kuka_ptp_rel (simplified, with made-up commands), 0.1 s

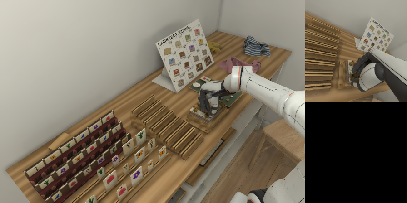R joints 41 -16 126 1 40 -30, 443 -268 902, -1 -1 -100, 88 -48 -1, 20, tips 21 45 177, 33 86 178, 9 87 178, -14 57 94, -30 56 85. Torso joints 326. Base. Camera 92 474 1634, 52 -56 -65, -75 -66 -3

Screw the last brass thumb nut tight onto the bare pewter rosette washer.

PTP_REL {A1 1.37, A2 0.85, A3 -0.75, A4 4.15, A5 2.13, A6 -9.11}
GRIP(20.3)
